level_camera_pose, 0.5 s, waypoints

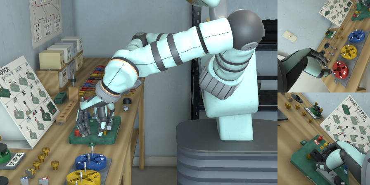R -135 548 1660, 5 100 -5, -100 5 4, 20, tips 13 23 104, 20 55 105, 5 55 105. L -122 400 1115, 0 100 0, 91 0 -40, 19, tips 13 -23 105, 20 -55 105, 5 -55 105. Base. Camera 617, 0 26 97, 100 1 0
R466637665505600495400505504020t500500500i500500500m500500500 L470600529500600500591500460019t500500500i500500500m500500500 B500500500

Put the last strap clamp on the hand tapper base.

R466637665502600495400503504005t501509497i499495499m500495498 Lm500499500
